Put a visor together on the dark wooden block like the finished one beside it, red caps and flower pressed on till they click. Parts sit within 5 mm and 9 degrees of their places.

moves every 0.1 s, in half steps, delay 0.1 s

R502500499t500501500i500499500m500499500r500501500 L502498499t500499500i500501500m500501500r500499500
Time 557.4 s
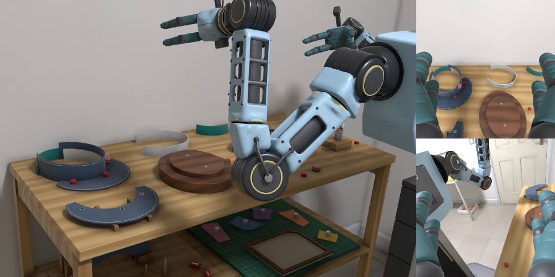C520 R589549599451507413416525549112t519434631i519566631m481566631r481434631e673584613 L494537531448529580583498555112t519566631i519434631m481434631r481566631e530593463

R502510499506502494500t500512500i500488500m500488500r500512500 L503506508502506492500t500488500i500512500m500512500r500488500
R501528502512506485500 L503520519503514479500
R501558509525514469500t500511500i500489500m500489500r500511500 L505540540506528458500t500489500i500511500m500511500r500489500
R503592519540524452500t500510499i500490499m500490499r500510499 L508560559509542437500t500489500i500511500m500511500r500489500
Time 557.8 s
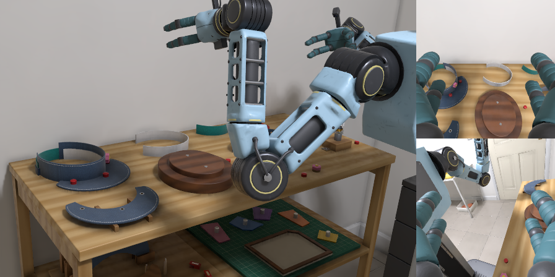C520 R589552599450512414418527551095t519445631i519556632m481556632r481444632e673584613 L494538532453531583585492552096t519555631i519444631m481444631r481556631e530593463

R510616534552534440500t500511500i500490500m500490500r500510500 L513572575514552419500t500489500i500511500m500511500r500489500
R521630551559542433500t500511500i500489500m500489500r500511500 L519576581516558408500t500489500i500511500m500511500r500489500
R536630570563548432500t500512500i500489500m500489500r500511500 L525572579518558400500t500489500i500511500m500511500r500489500
R547624584564552434500t500512500i500489500m500489500r500511500 L530564576518556395500t500489500i500511500m500511500r500489500
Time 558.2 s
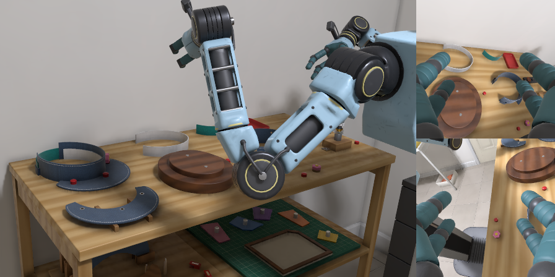C520 R590571604446549431439534572072t519457631i519545631m481545631r481455631e681579615 L496550544493537593584453526072t519543631i519455631m481455631r481545631e530594467

R561610597565554439500t500512500i500489500m500489500r500511500 L534554574518552393500t500489500i500511500m500511500r500489500e503524560
R572596606565558443500t500512500i500489500m500489500r500511500 L533544572516548392500t500488500i500511500m500511500r500489500e506526568
R581578614566560447500t500512500i500488500m500488500r500512500 L530536571514546390500t500488500i500512500m500512500r500488500
R589560619569562452500t500511500i500488500m500488500r500512500 L524528570512542390500t500488500i500512500m500512500r500488500
